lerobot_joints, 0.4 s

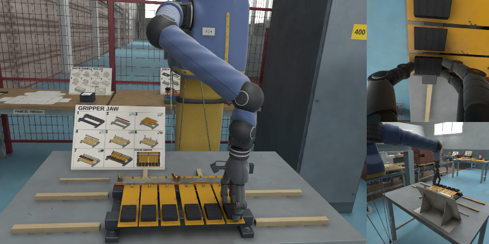R joints 82 15 -112 54 -66 7 -44, 952 -138 84, -1 0 -100, -100 6 1, 61, tips 0 -41 176, 15 42 178, -15 42 178. Torso joints 921. Base. Camera 1698 -451 607, -94 17 -30, 17 98 5
{"j1.pos": 82.0, "j2.pos": 14.7, "j3.pos": -112.2, "j4.pos": 54.1, "j5.pos": -66.0, "j6.pos": 7.3, "j7.pos": -43.9, "grip.pos": 40, "thumb_x.pos": 0.0, "thumb_y.pos": -41.3, "thumb_z.pos": 176.0, "index_x.pos": 15.2, "index_y.pos": 42.4, "index_z.pos": 178.2, "middle_x.pos": -15.2, "middle_y.pos": 42.4, "middle_z.pos": 178.1, "t1.pos": 920.8, "forward.pos": 0.0, "left.pos": 0.0, "turn_left.pos": 0.0}

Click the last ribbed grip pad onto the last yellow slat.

{"j1.pos": 82.4, "j2.pos": 15.3, "j3.pos": -111.9, "j4.pos": 55.6, "j5.pos": -66.0, "j6.pos": 6.5, "j7.pos": -43.2, "grip.pos": 30, "thumb_x.pos": 0.0, "thumb_y.pos": -8.5, "thumb_z.pos": 166.2, "index_x.pos": 15.2, "index_y.pos": 14.7, "index_z.pos": 171.9, "middle_x.pos": -15.2, "middle_y.pos": 14.7, "middle_z.pos": 171.8, "t1.pos": 921.2, "forward.pos": 0.1, "left.pos": 0.0, "turn_left.pos": 0.0}
